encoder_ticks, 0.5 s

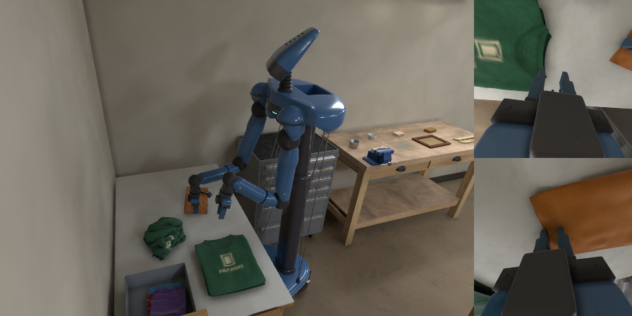R joints -21 17 76 -2 -94 31, 510 -62 14, 0 -4 -100, -17 -98 4, 21. L joints -6 -5 131 -1 -114 5, 406 188 162, 20 0 -98, 0 -100 0, 32. Torso joints 748. Base. Camera 669 1450 1206, -23 -85 -48, -97 25 3
1812,2244,2912,2022,975,2397,21,1984,1987,3535,2034,751,2105,32,748,0,0,2048

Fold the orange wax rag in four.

1814,2243,2905,2022,982,2395,14,1984,1989,3534,2034,750,2106,32,748,0,0,2048
